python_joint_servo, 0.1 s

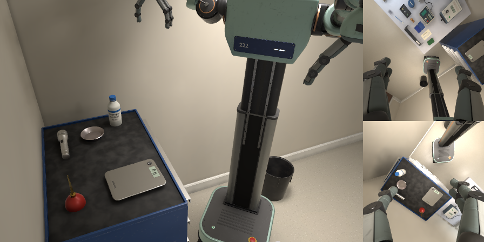R joints 28 121 124 -48 104 121, 280 -390 515, -11 -2 -99, 4 100 -3, 108, tips 0 -63 146, 12 62 147, -12 62 147. L joints 112 0 4 0 -115 90, 656 237 547, 0 0 -100, 0 -100 0, 126, tips 0 75 145, 12 -74 147, -12 -74 147. Torso joints 938. Camera 1272 130 808, -77 -32 -55, -38 92 1
right.servo_j([0.484, 2.111, 2.162, -0.842, 1.807, 2.120])
right.gripper.move(0.108)
right.move_thumb(0.000, -0.063, 0.146)
right.move_index(0.012, 0.062, 0.147)
right.move_middle(-0.012, 0.062, 0.147)
left.servo_j([1.949, 0.000, 0.065, -0.001, -2.013, 1.570])
left.gripper.move(0.126)
left.move_thumb(0.000, 0.075, 0.145)
left.move_index(0.012, -0.074, 0.147)
left.move_middle(-0.012, -0.074, 0.147)
torso.move(0.938)

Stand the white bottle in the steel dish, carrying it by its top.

right.servo_j([0.260, 2.099, 2.075, -0.927, 1.771, 2.090])
right.gripper.move(0.092)
right.move_thumb(0.000, -0.057, 0.146)
right.move_index(0.012, 0.050, 0.147)
right.move_middle(-0.012, 0.050, 0.147)
left.servo_j([1.958, 0.000, 0.049, -0.001, -2.006, 1.570])
